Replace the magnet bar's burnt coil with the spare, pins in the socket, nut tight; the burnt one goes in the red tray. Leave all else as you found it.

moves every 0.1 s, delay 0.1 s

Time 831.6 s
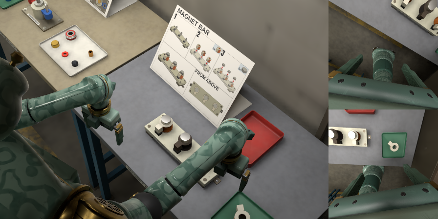C551 R539792419499600500583501444110e484757377 L450795462500600500583500445110e381756447

hold
B501500500
B504501499
R500500500 L500500500 B507502498
B511502497
B515502496
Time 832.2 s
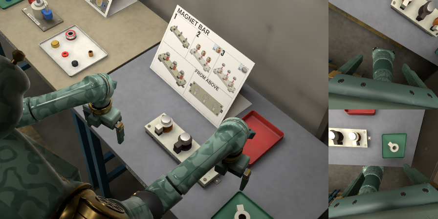C551 R540792420499600500583501444110e484757378 L451795464500600500583500444110e382756449

B518503495
B521504494
B523504494
B525505493
B527505492
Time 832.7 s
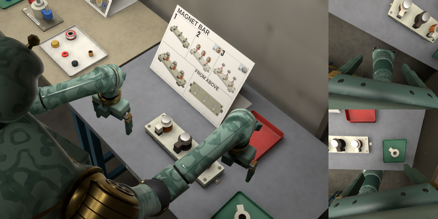C551 R546792429499600500581501442110e490757389 L458795474500600500582500442110e389756461

B528505492
B528505493
B529505492
B528505492
B527505493
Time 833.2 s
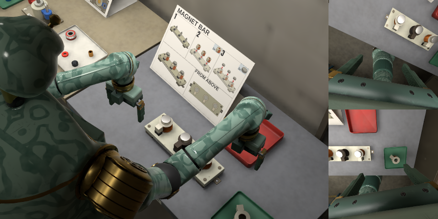C551 R554792439499600500580501439110e497757400 L468795487500600500580500440110e398756476

B526505493
B524505493
B522504494
B519503495
B515503496
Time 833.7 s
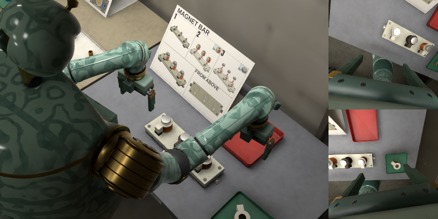C551 R561792447499600500578501438110e503757410 L476795498500600500578500438110e406756488

B512503497
B508502498
B505501498
hold
hold
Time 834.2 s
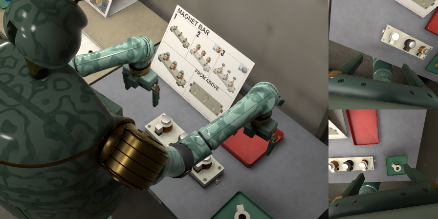C551 R563792450499600500578501437110e505757413 L478795501500600500578500437110e409756492

hold
hold
hold
hold
hold
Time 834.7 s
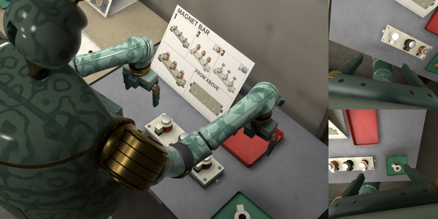C551 R563792450499600500578501437110e505757413 L478795501500600500578500437110e409756492

hold
Le499496506
Le496488519
Le495481528
Le496477529
Le498475528
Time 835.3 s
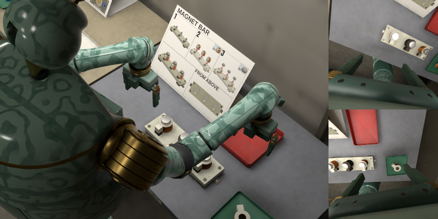C551 R563792450499600500578501437110e505757413 L478795501500600501578501437110e407749502

Le499474525
Le501474523
Le502477518
hold
hold
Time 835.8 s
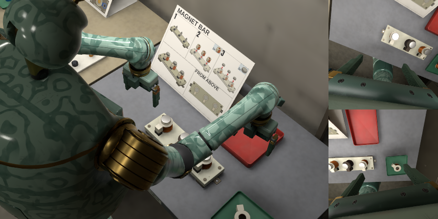C551 R563792450499600500578501437110e505757413 L478795501500600501578501437110e407738512

hold
hold
R500500499
R502500496498499498500
R506501491496498495500
R510503485494497492500
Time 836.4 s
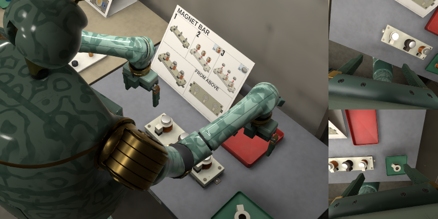C551 R564792449500600499578499437110e505757413 L478795501500600500578500437110e407738512

R514503479491495489500
R518501475488493486500
R521499472486492483500e499510481
R524495470483490480500
R525490470481487478500
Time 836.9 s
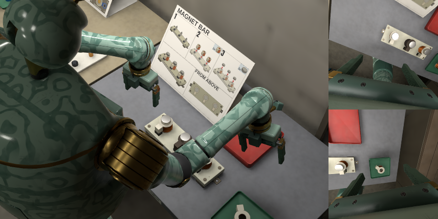C551 R573793436527594479580466451110e503762404 L478795501500600500578500437110e407738512

R525485473480484476500
R523479478479481474500
R519473486478478473500e491512467
R513468498477475472500e489510466
R503466510477471471500e489508462
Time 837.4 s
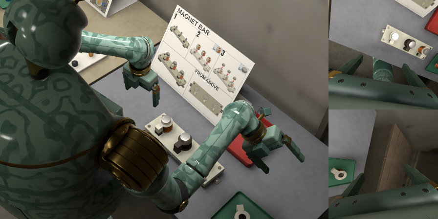C551 R585784425570563466565425494110e500767391 L478795501500600500578500437110e407738512

R490467523477467471500e488506457
R478466536475463471500e491504457
R473459551469461469500e501500464
R467455564463460465500e512496471
R463453572457462458500e525493480
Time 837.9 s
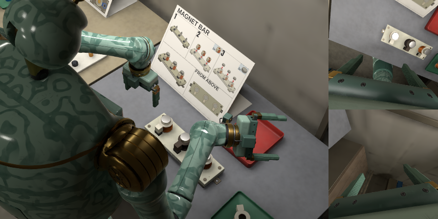C551 R577762444599501514492423563110e497769368 L478795500500600500578500437110e407738512

R462452576448467447500e540489490
R460459575443473436500e550484497
R457476566444479429500
R456499556446482424500
R462522542449483423500
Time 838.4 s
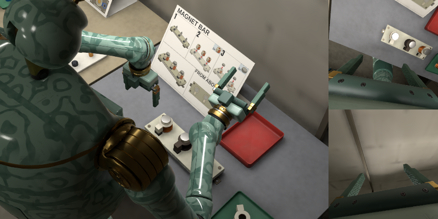C551 R555744482549466580438551559110e520761366 L478795501500600500578500437110e407738512

R474537530453483425500e550467500
R491547517456483430500e550463503
R506553505459482438500e543462505
R500552500462480464500e536465511
R489547497464485493500e529469518
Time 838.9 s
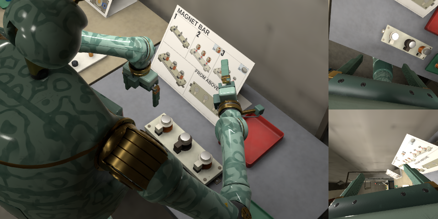C551 R547768493500518598539590483110e541745369 L479795501500600500578500437110e407738512

R486542491464489504500e524471520
R492538481464493505500e521471519
R501533472465496503500e519471516
R509527467467498500500e516472515
R514520463469500499500e514473513
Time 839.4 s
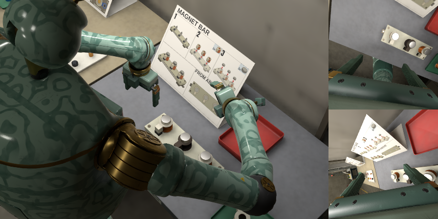C551 R543787486485569571542570441110e550733376 L478795501500600500578500437110e407738512

R518513462472502498500e512474510
R521508462474503496500e510476509
R522503464477503496500e508478508
R523499465479504496500e507480506
R521496469482504496500e505484504
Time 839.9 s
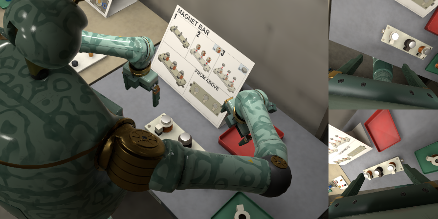C551 R553795465491595529541530414110e556720380 L478795501500600500578500437110e407738512

R518495474485504496500e504486504
R515494479488503496500e503488503
R512494484491502497500e503489503
R508495489493502498500
R504497494
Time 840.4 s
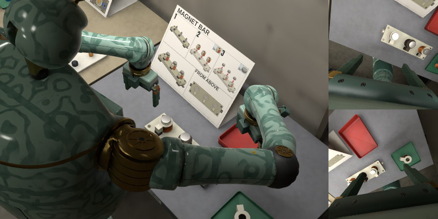C551 R562793451499600504537504407110e558712382 L478795501500600500578500437110e407738512

R501498498
R500499499
hold
hold
hold
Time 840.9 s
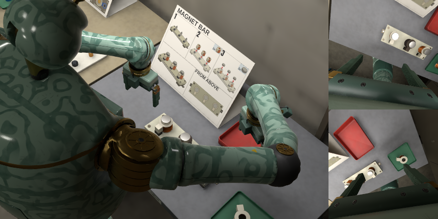C551 R563792450500600500536501407110e558712382 L478795501500600500578500437110e407738512

hold
R500501500 L499501500
R500506500e499510500 L499506500e501500504
R499513500e499521499 L500514499e502504507
R499521500e499527499 L500520500e502511506
R500526500e498530500 L500526500e502516504
R500525500e498529500 L500525500e501517503
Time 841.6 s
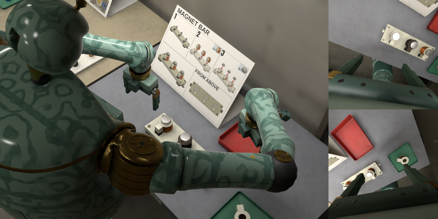C551 R563798450500600500536500407110e558719381 L478801501500600500578500437110e408740513

R500521499e499526499 L499522500e501517503
R500518499e500523499 L499518500e501516504
R499521500e500525500 L499521500e501517503
R499521500e500524500 L500520500e501517503
R500520500e500523500 L500519500e502516504
